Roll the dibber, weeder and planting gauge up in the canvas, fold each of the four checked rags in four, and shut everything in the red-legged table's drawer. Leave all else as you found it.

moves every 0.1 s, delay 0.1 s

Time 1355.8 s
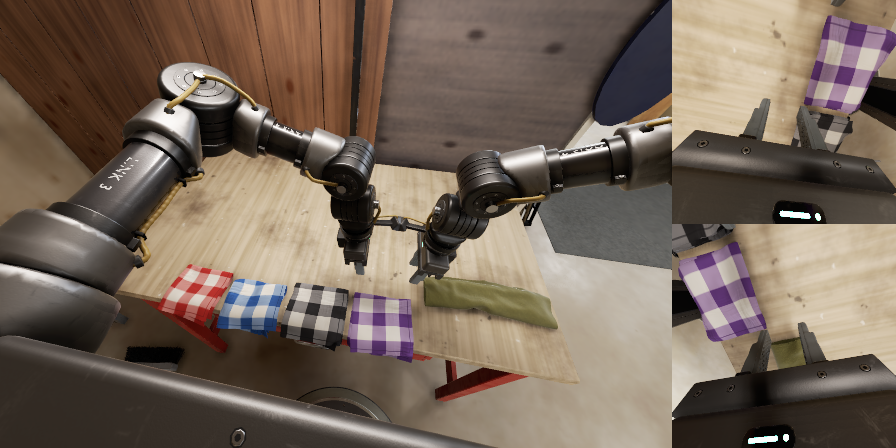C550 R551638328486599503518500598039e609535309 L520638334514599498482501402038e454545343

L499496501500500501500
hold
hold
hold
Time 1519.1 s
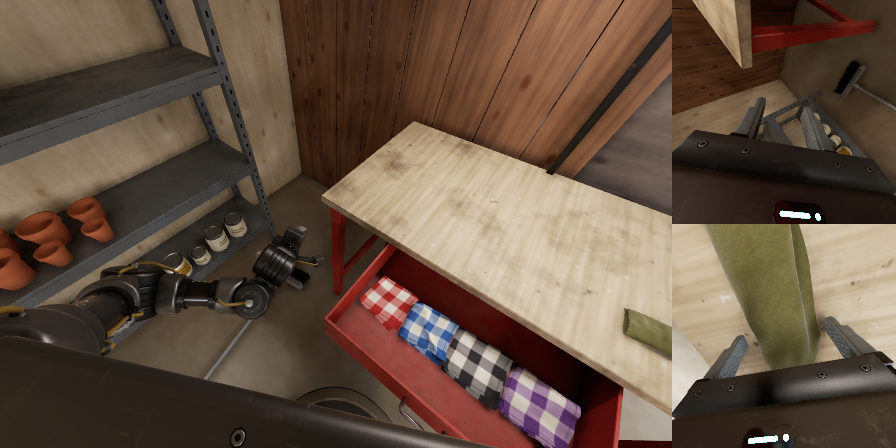C550 R709655286500600500564500577109e657562257 L476653365509560579458574448050e403618305

R500507500
R500505500
R500503500
hold
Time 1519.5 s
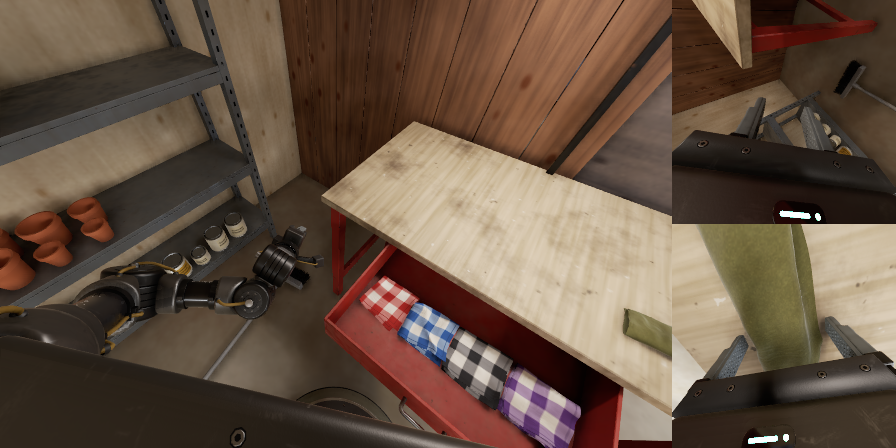C550 R709658286500600500564500577109e657564258 L476653365509560579458574448050e403618305

R500500500
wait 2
R500500500500500500495
hold
R500500500500500500495
R500499500500500500494
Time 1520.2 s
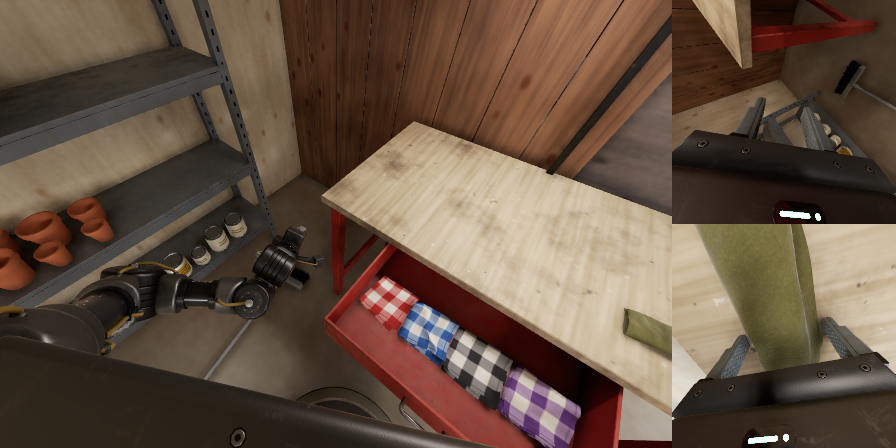C550 R709658286500600500564500577104e657564258 L476653365509560579458574448050e403618305

hold
hold
hold
hold
R500500500500500500495
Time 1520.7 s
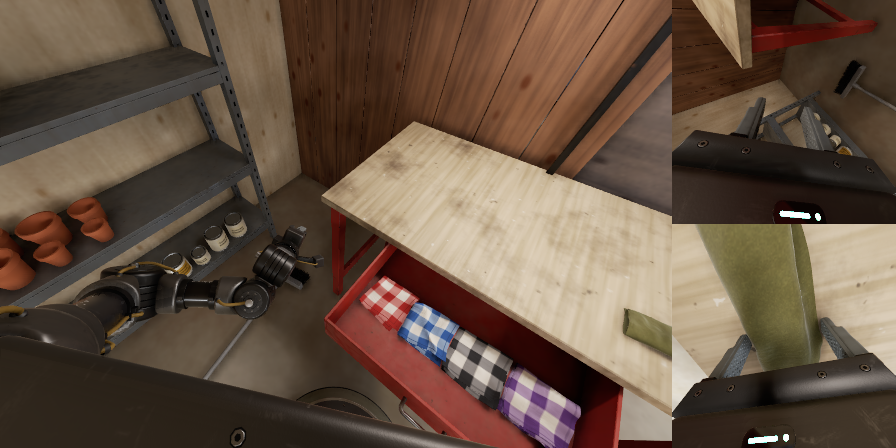C550 R709658286500600500564500577098e657564258 L476653365509560579458574448050e403618305

hold
R500500499500500500497
hold
R500500500500500500495
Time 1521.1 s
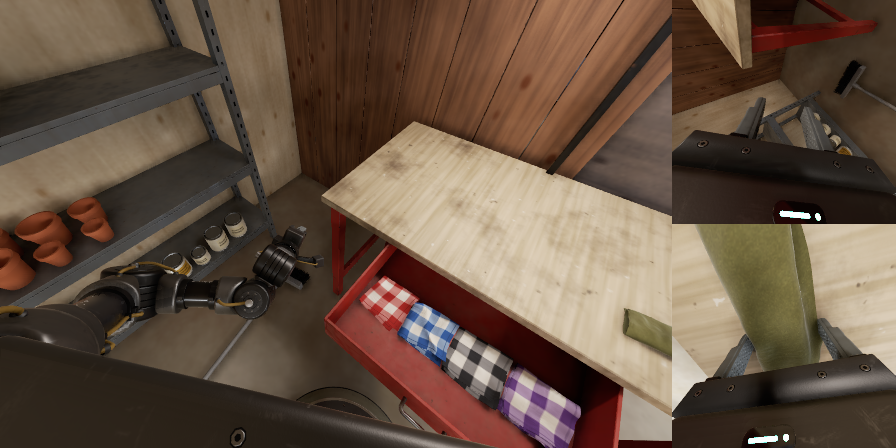C550 R709658286500600500564500577090e657564258 L476653365509560579458574448050e403618305

hold
R499500500500500500497
hold
R500499500500500500495
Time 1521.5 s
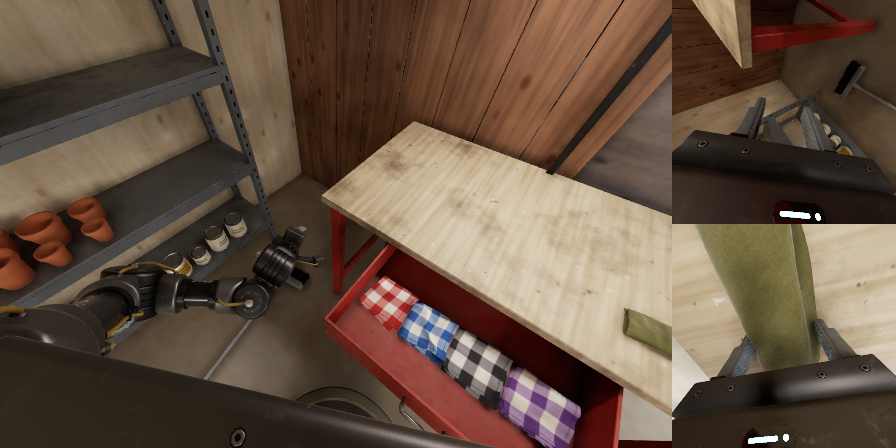C550 R709658286500600500563500577082e657564258 L476653365509560579458574448050e403618305

hold
R500500500
hold
R500500500500500500495
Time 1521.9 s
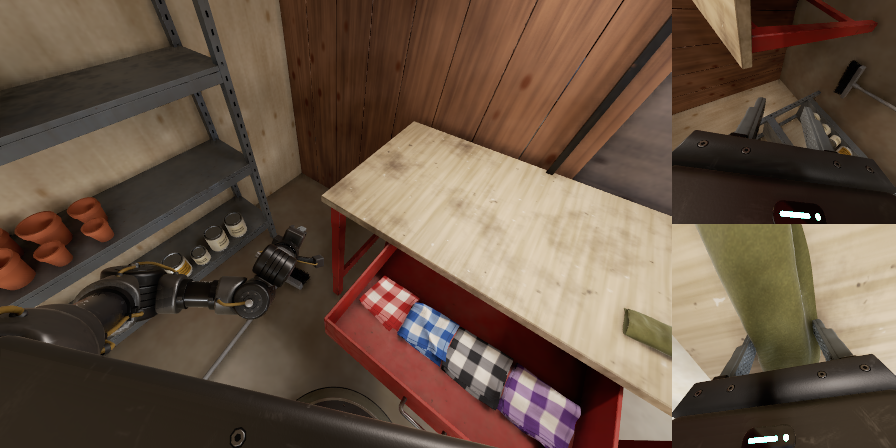C550 R709658286500600500563500577077e657564258 L476653365509560579458574448050e403618305

hold
R500500500500500500496
hold
hold
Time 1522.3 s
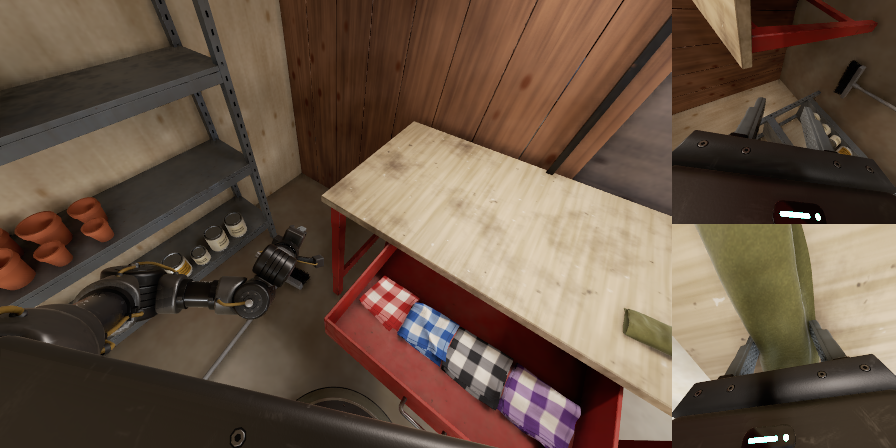C550 R709658286500600500564500577068e656564258 L476653365509560579458574448050e403618305

hold
R499499500500500500495
hold
R500500500500500500497
hold
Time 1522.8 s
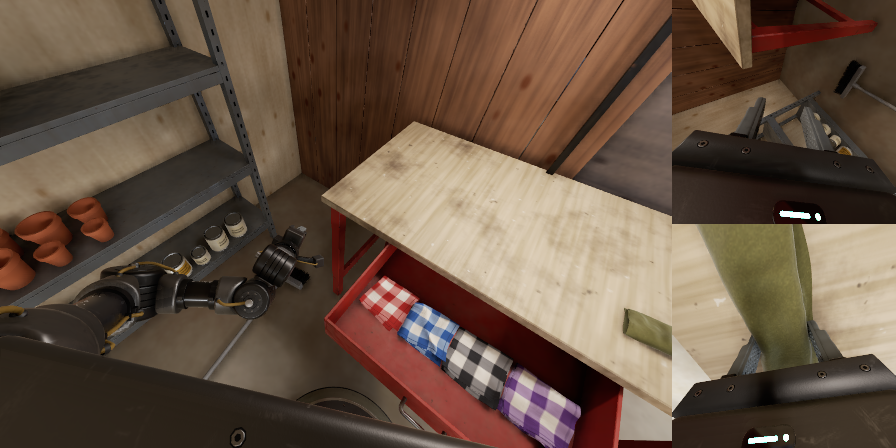C550 R709658286500600500563500577061e656564258 L476653365509560579458574448050e403618305

hold
hold
R500500500500500500495
hold
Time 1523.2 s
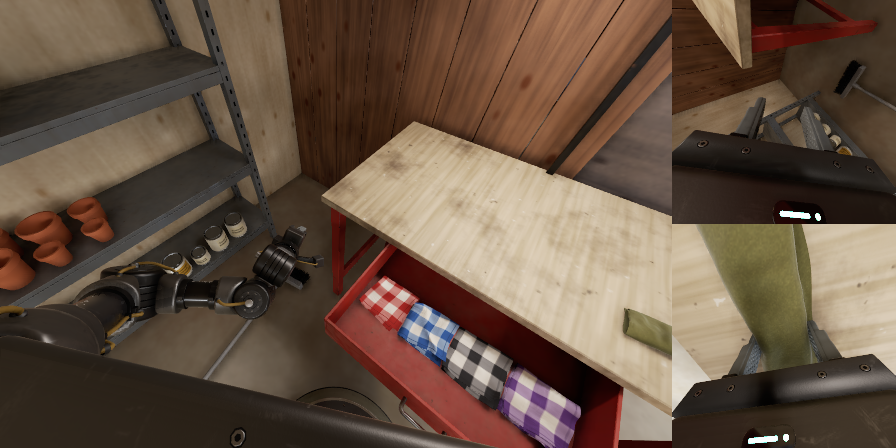C550 R709658286500600500563500577061e656564259 L476653365509560579458574448050e403618305

R500500500500500500495
hold
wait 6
R500498500
R500497500
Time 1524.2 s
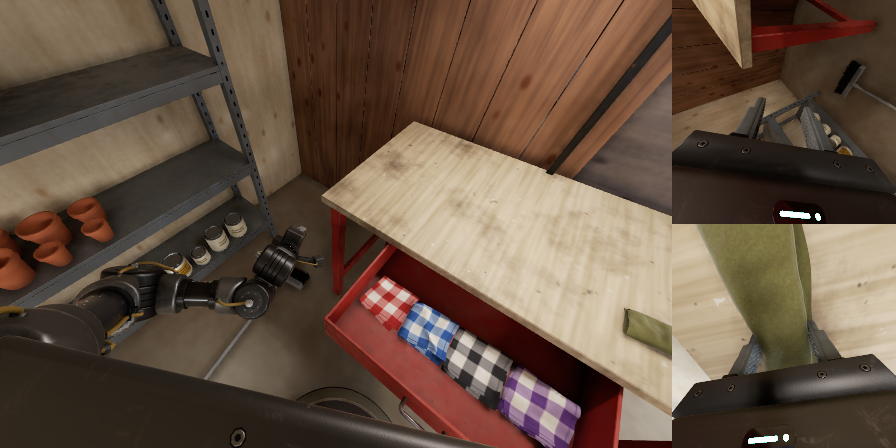C550 R709658286500600500563501577061e656564259 L476653365509560579458574448050e403618305

R500495500
R500492500
R499490500
R499489499
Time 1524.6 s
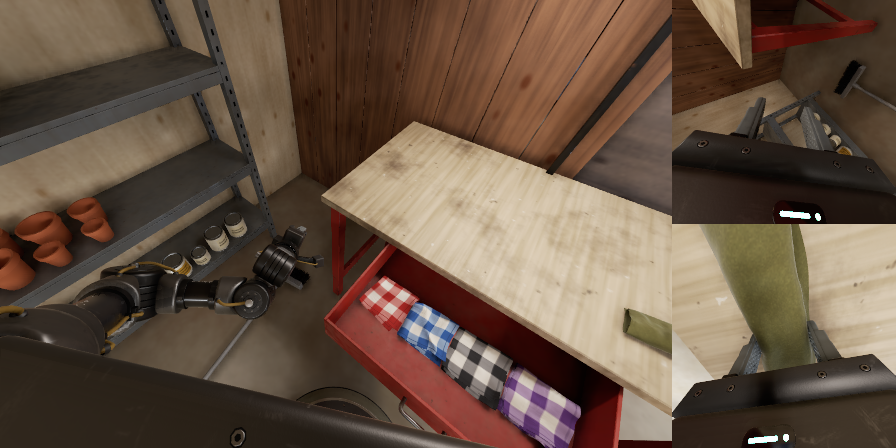C550 R709655286500600500564500577061e657562258 L476653365509560579458574448050e403618305

R499488500
R499487500
R497487500500499500500
R496487500500498500500
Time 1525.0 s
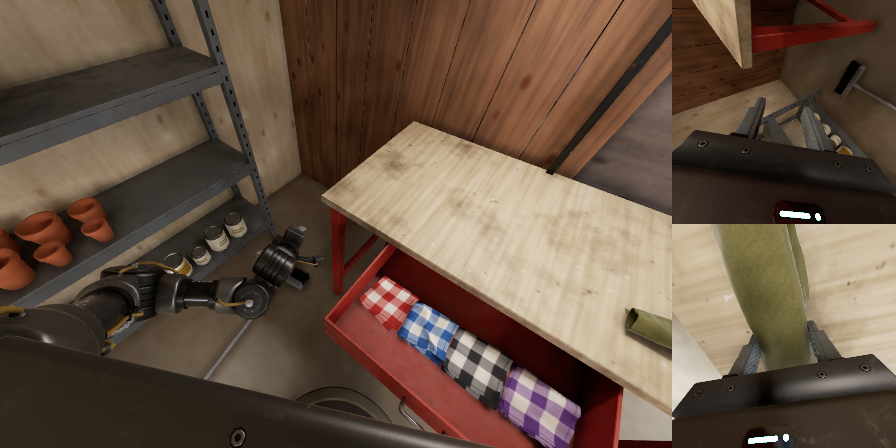C550 R708651286500600500563500578061e658558255 L476653365509560579458574448050e403618305

R493486500500495500500
R489485501500492500500
R486484500500490500504
R484484501500489500500
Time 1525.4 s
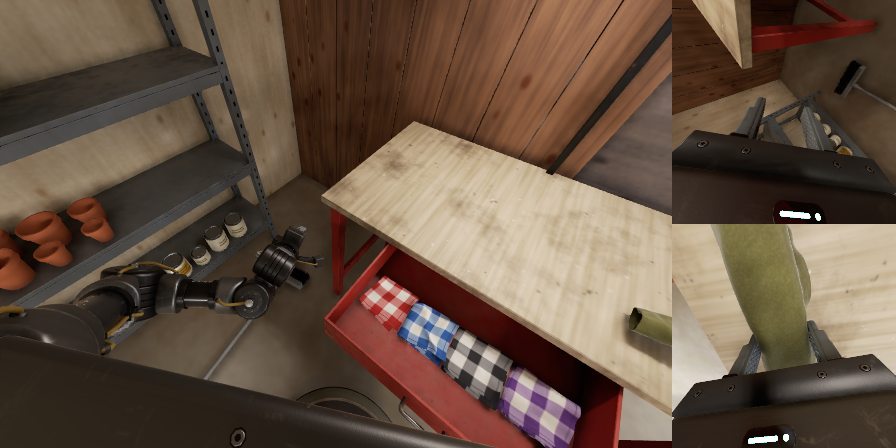C550 R705645286500600500555500584061e660553249 L476653365509560579458574448050e403618305

R484485500500489500500
R486487500500490500500
R490490500500493500500
R494494500500496500500
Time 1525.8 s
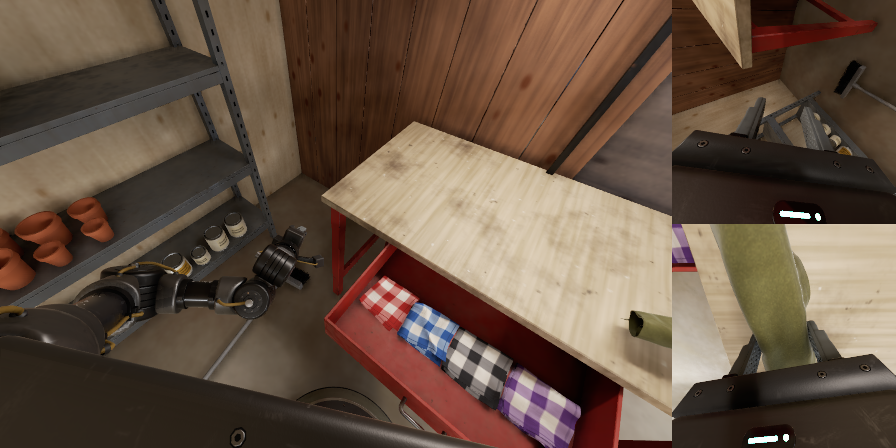C550 R699640286500600500543500590061e662549243 L476653365509560579458574448050e403618305

R497497500500498500500
hold
hold
R500499500
